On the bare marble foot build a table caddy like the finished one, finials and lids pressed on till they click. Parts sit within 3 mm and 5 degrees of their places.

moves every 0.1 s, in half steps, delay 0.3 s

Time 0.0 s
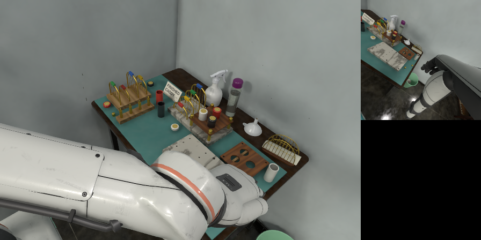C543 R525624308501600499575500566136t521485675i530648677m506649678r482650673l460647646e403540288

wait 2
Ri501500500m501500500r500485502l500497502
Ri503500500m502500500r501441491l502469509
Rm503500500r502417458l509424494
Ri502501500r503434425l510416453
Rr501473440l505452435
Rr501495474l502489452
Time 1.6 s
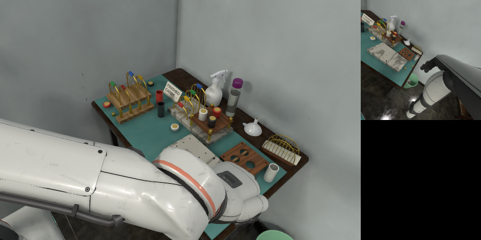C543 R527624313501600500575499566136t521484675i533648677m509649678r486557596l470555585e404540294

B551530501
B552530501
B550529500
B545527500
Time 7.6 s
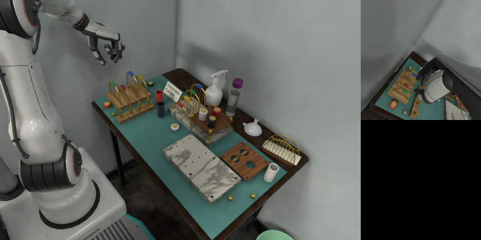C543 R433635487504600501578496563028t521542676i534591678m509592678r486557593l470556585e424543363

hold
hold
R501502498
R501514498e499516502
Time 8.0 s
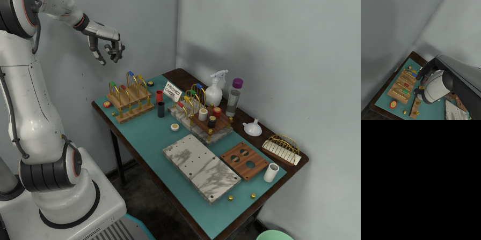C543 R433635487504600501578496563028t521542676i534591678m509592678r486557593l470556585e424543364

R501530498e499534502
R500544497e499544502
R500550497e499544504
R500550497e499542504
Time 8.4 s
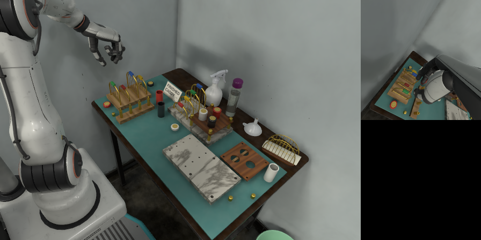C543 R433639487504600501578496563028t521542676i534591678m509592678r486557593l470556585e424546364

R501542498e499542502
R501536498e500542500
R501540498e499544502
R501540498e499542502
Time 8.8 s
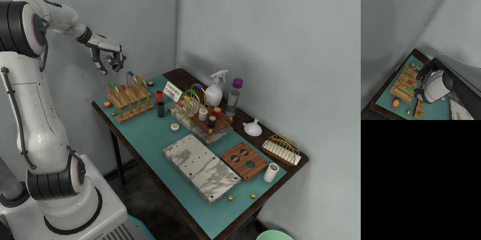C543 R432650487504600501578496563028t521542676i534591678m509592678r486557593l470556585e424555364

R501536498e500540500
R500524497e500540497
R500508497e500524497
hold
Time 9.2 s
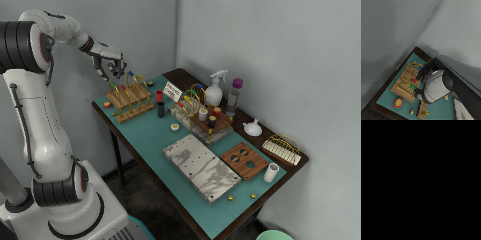C543 R433659487504600501578496563028t521542676i534591678m509592678r486557593l470556585e424564364

R501498498
hold
hold
R503506500
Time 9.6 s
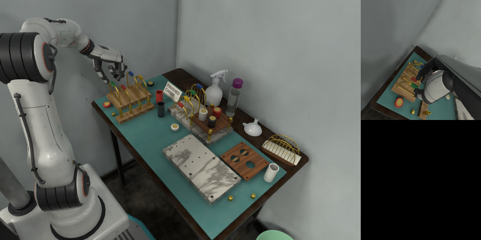C543 R432660487504600501578496563028t521542676i534591678m509592678r486557593l470556585e424567363

R504514501502502501500
R504522501
R503522500
R501520498
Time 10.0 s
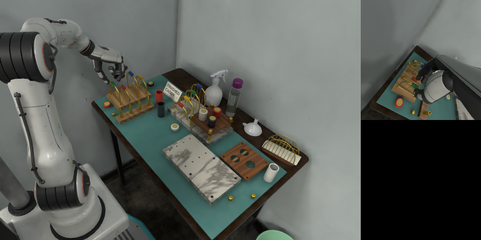C543 R433661487503600502578496562028t521542676i534591678m509592678r486557593l470556585e424567364

R501516498
R501510498
hold
hold
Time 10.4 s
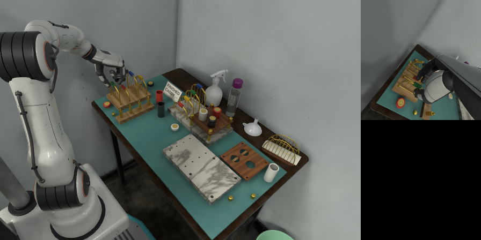C543 R433666487503600502578496562028t521542676i534591678m509592678r486557593l470556585e424568366

Rt500502500i500499500m500498500
Rt500505500i500496500m500495500
hold
Rt500504500i500496500m500495500
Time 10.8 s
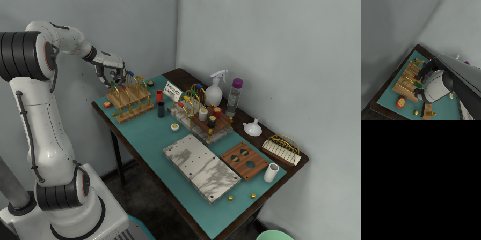C543 R433667487503600502578496562028t521542676i534591678m509592678r486557593l470556585e424568366

Rt500504500i500496500m500495500
Ri500496500m500495500
Rt500504500i500496500m500495500
Rt500504500i500496500m500495500
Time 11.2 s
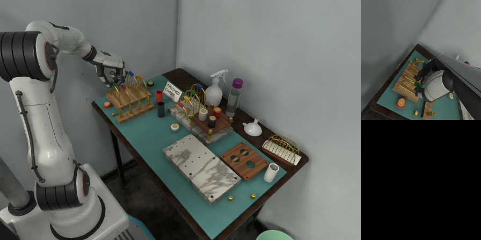C543 R433666487503600502578496562016t521548676i534586678m509585678r486557593l470556585e424568366

Rt500499500i500496500m501500500
Ri500496500m500501500
Rt500504499i499500500m500498499
Rt501512497i499498499m499494498r500500498l500500497
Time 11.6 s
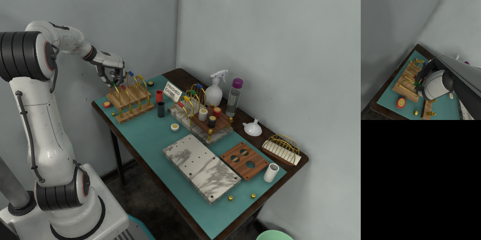C543 R433666487503600502578496562010t521550677i534581678m509581678r486557593l470556585e424568366

Rt502518495i498495498m499491497r500500496l501500496
Rt502518494i498492497m499491496r500500496
Rm500491496r500500496l501501496
Rr500500496
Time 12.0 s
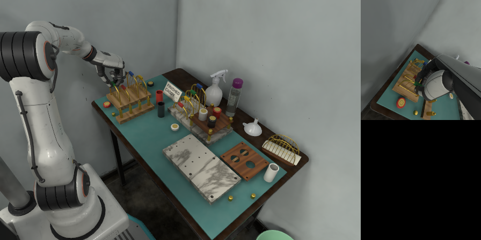C543 R433666487503600502578496562007t521552676i534581678m509580678r486557591l470556582e424568366

Rr500500496l501501497
Rr499501496l500501497
hold
Rt501516495r500501496l500501497
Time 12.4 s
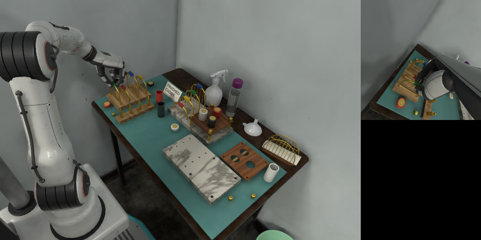C543 R433667487503600502578496562007t521552676i533580678m509580678r486557586l470557578e424568366

hold
Rm499491496r500501497l500501497
hold
Rr499502499l500501499
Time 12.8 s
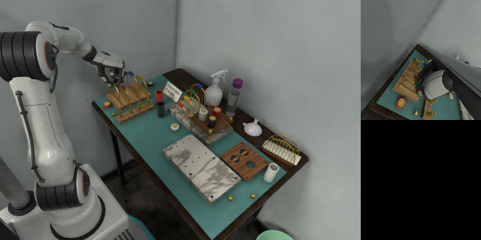C543 R433666487503600502578496562007t521552676i533580678m509580678r486558582l470558574e424568366

hold
hold
R500486497r500502499
R500472497
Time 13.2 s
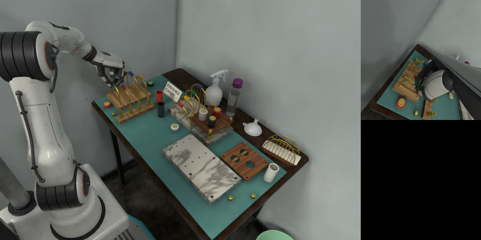C543 R433666487503600502578496562007t521552676i533580678m509580678r486560580l469559572e424568366

R500462500
R501460498
R501444498
R505428494
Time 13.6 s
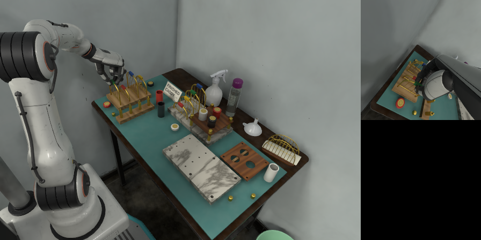C543 R433662487503600502578496562007t521552676i533580678m509580678r486561579l469559572e424567364

R523442477
R544462461
R562478447
R575482437
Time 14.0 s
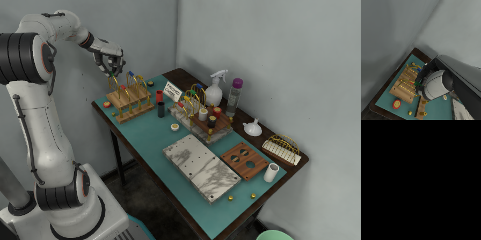C543 R435649485503600502578496562007t521552676i533580678m509580678r486561579l469559572e426566359

R576488432
R577492431501500498500
R577494434
R580496430
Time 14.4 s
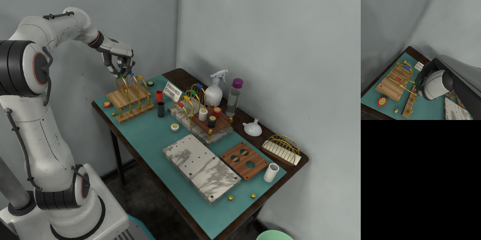C543 R450646473503600502578496562007t521552676i533580678m509580678r486561579l469559572e428564345

R576498432
R576500432
R577500434
R579502432
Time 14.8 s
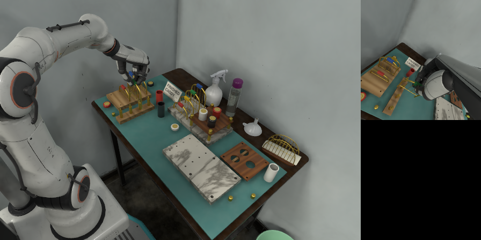C543 R467646458503600503578496562007t521552676i533580678m509580678r486561579l469559572e427565331

R579502432
R577504434
R577504434
R579508432
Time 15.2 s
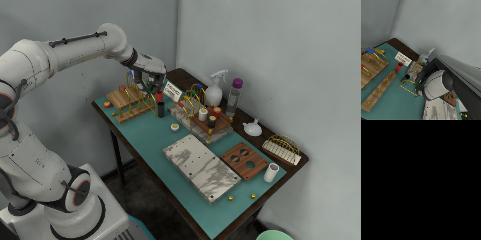C543 R483646444503600503578496562007t521552676i533580678m509580678r486561579l469559572e421566323

R577508434
R576512432
R577512434
R575516437500500497500t500516495m499490495
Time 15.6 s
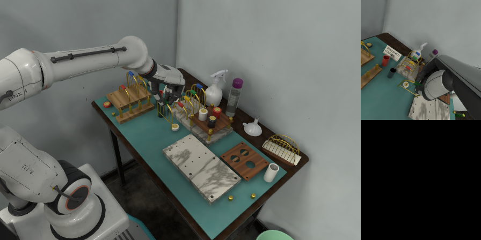C543 R500648430503600503578496562007t521552676i533580678m509580678r486561579l469559572e414567322

R572522437
R564526444
R549530457
R532534472
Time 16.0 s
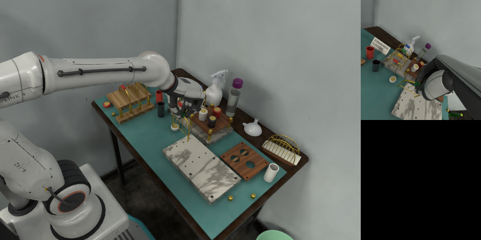C543 R516652416503600503578495563007t521552676i533580678m508580678r486561579l469559572e412567328

R514532485
R504524495
R498512499
hold
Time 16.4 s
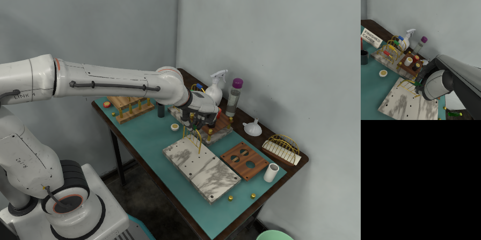C543 R524659409504600503578495563007t521552676i533580678m508580678r486561579l469559572e415566333

hold
hold
hold
R500500500
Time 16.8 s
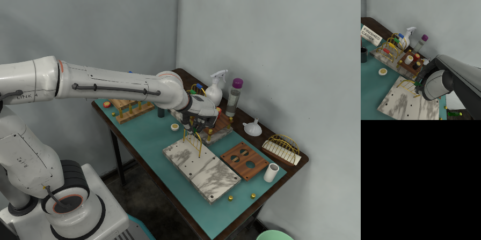C543 R524660409504600503578495562007t521552676i533580678m508580678r486561579l469559572e415566333

R499500502
hold
hold
hold
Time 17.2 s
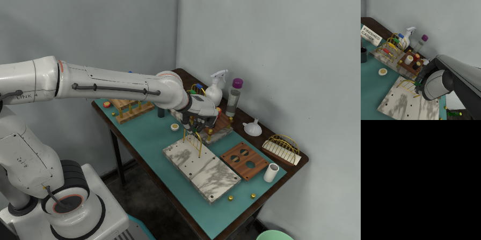C543 R524661409504600503578495562007t521552676i533580678m508580678r486561579l469559572e415566333

hold
hold
hold
R501500498
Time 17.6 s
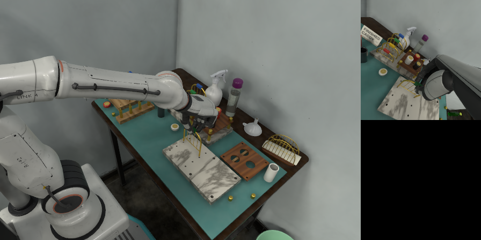C543 R524661410504600502578495562007t521552676i533580678m508580678r486561579l469559572e415566333

R503504500502498501500
R503504500500498503500
R501504498499498502500
hold
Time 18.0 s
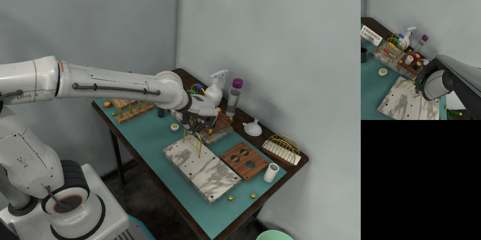C543 R524661410504600503578495563007t521552676i533580678m508580678r486561579l469559572e415565333

R500504497
R501506498
R500508500
hold
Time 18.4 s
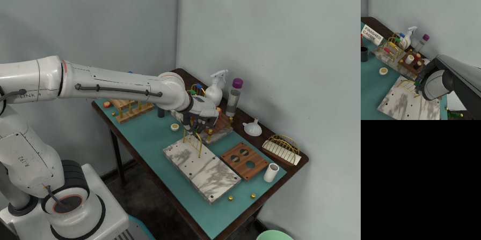C543 R524662409503600502577496564007t521552676i533580678m508580678r486561579l469559572e416565334

hold
hold
R498508499t499512496i500495498m500492496
R500518497t499510497i500496499m500493497
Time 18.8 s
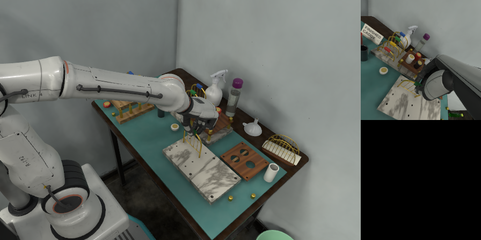C543 R524663409503600502577496564007t521552676i533580678m508580678r486561579l469559572e417565334

R501520498t498508498i500497499m500494498
R500514500t499507498m500495498
R498506499t499506498i500498499
R498502499
